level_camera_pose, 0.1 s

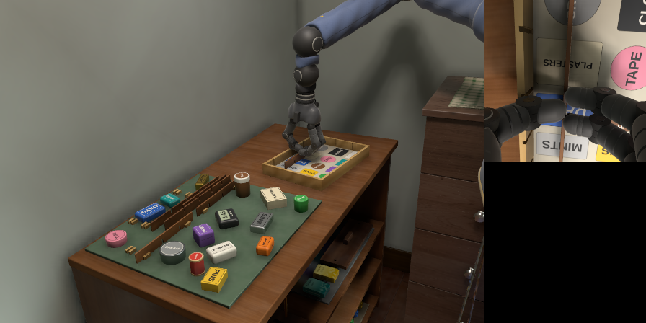R 161 565 1328, -5 100 5, 76 7 -64, 0, tips 0 -11 159, 15 9 159, -15 9 160. Camera 597, -3 40 91, 100 7 0
R540641582495600505576507436000t500500500i500500500m500500500

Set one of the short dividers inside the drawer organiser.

R540642582495600505576507436000t500498500i500502500m500502500
